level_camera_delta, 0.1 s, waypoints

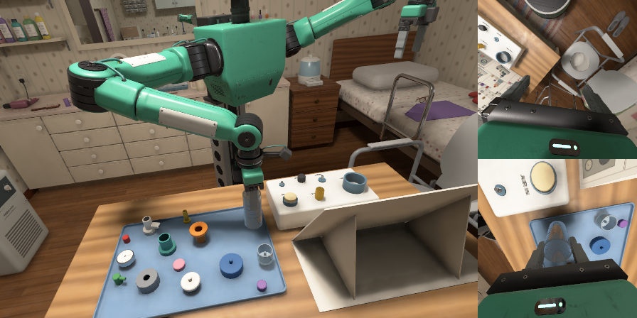R 0 466 529, 0 100 0, 15 1 -99, 50. L 507 165 823, 0 100 0, 78 0 62, 110. Base. Camera 579, -4 53 85, 100 8 0

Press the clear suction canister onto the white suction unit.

R517429503500501500496 L500500500500500500500 B500500500
